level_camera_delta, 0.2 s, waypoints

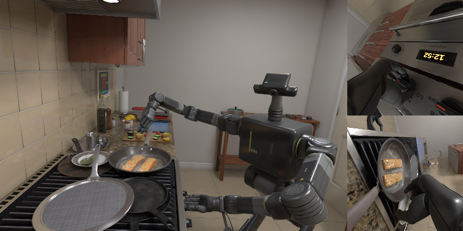R -161 353 1146, -55 82 -17, 29 0 -96, 29, tips 15 16 124, 15 77 126, 6 44 75, -10 40 66, -22 39 60. L 85 614 846, -100 0 -2, 2 -60 -80, 30, tips 17 -24 124, 22 -70 126, 3 -68 125, -13 -63 122, -27 -65 109. Base. Camera 1417, 1 22 98, 100 -6 0

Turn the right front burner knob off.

R500500500500500500501t500500500i500500500m500500500r500500500l500500500 L499503500481499499485t503457480i498527491m501514495r500500500l500500500 B500500500
